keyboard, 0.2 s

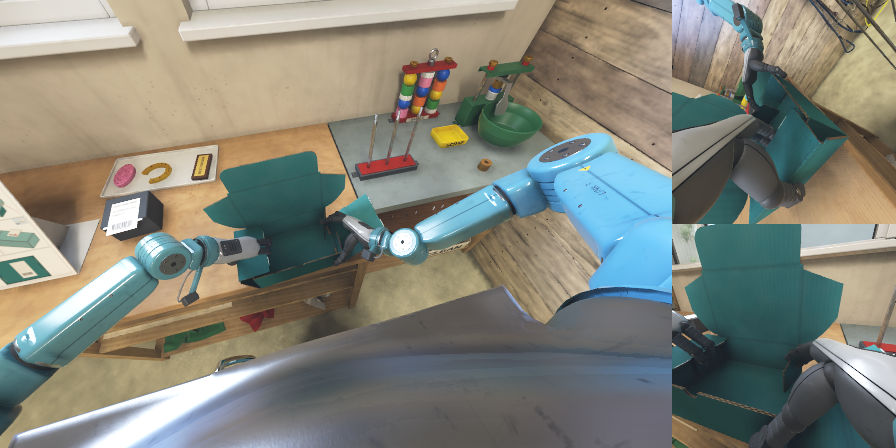R -14 552 297, -68 72 -10, -27 -11 96, 96, tips 15 -13 121, 25 112 121, -1 117 120. L -224 557 259, -9 95 31, -92 4 -38, 49, tips 14 -15 123, 21 -81 125, 4 -78 124. Base. Head -15 57. Camera 610, 0 84 54, 100 0 0

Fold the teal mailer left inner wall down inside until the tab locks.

R> index 1 -1 0 L> x11 thumb 0 12 3 index 1 -7 1 middle 0 -4 0
